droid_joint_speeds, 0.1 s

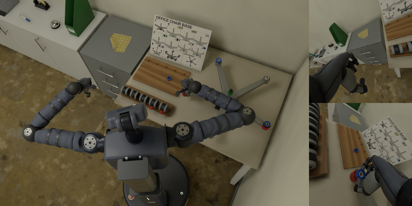R joints 82 80 -91 130 -119 54 -139, 454 -278 877, 0 0 -100, 95 30 0, 17, tips 18 25 106, 17 68 108, 6 45 63, -10 43 56, -22 42 51. L joints 110 80 -96 129 74 -73 49, 460 309 992, 0 0 -100, -100 4 0, 28, tips 16 -17 107, 16 -77 107, 6 -43 74, -10 -40 66, -21 -39 60. Torso joints 615. Base. Camera -367 -190 2300, 47 7 -88, -5 -99 -11

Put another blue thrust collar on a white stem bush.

[0.00, 0.00, 0.00, 0.00, 0.00, 0.00, 0.00, 0.98, -0.002, -0.032, 0.020, -0.001, 0.039, 0.017, 0.000, 0.000, 0.000, 0.000, 0.000, 0.000, 0.000, 0.000, 0.000, 0.00, 0.00, 0.00, 0.00, 0.00, 0.00, 0.00, 0.71, 0.000, 0.000, 0.000, 0.000, 0.000, 0.000, 0.000, 0.000, 0.000, 0.000, 0.000, 0.000, 0.000, 0.000, 0.000, 0.000, 0.000, 0.000, 0.00]
